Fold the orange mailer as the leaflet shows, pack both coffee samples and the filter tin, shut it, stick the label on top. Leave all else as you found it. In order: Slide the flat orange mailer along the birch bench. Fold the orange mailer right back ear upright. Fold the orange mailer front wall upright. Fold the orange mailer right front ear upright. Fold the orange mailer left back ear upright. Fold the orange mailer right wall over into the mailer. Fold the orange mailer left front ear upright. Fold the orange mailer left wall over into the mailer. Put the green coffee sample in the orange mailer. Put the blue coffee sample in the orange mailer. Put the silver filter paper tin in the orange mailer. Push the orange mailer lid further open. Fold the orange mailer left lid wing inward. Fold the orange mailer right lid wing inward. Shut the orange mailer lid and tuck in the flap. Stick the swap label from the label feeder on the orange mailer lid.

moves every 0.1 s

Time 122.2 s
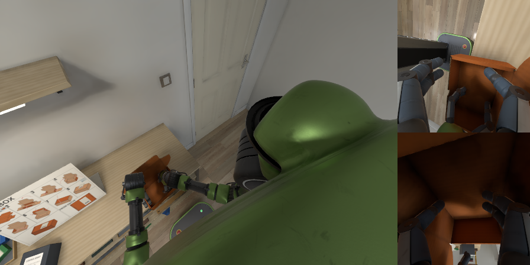C555 R438732308465593486558510419067t500456645i512541647m488541646e546655277 L422709283512592463430534562073t500546645i512456646m488456647e450656210

R470506492503499507500 L479482477504465501500
R479503504501501504500 L475489477505457502500
R486501513500503501500 L473494476506451503500
R487501518500504500500 L471497475507447504500
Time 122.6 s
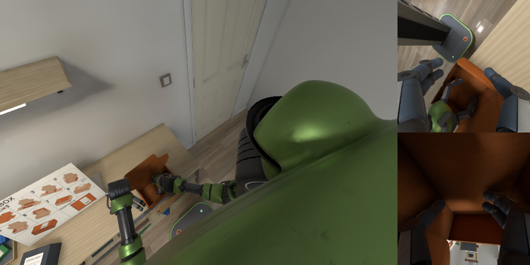C555 R429734307460591488558515420067t500458646i512542646m488541646e540656280 L414703276525594479407530523073t500546645i512456646m488456647e453655206

R488501519501504500500 L470499473507444505500
R489501518501504500500 L468500473507443506500
R492501514 L467501472507442507500
R495500510500503500500t500499499 L466502472507441508500
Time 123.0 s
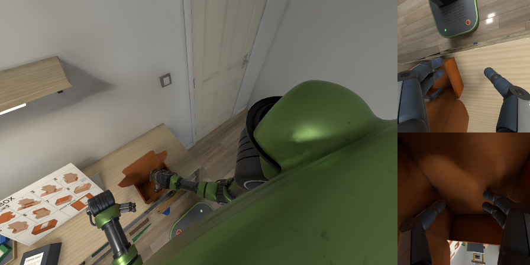C555 R425733314459591490554515417067t500458646i512542646m488541646e534656281 L403703267525597507412525459073t500546645i512456646m488456647e457655203

R501494503 L466501470508441509500
R505484497 L466501469508442509500
R510471494 L466499467508443510500
R512461494 L467499466507443511500
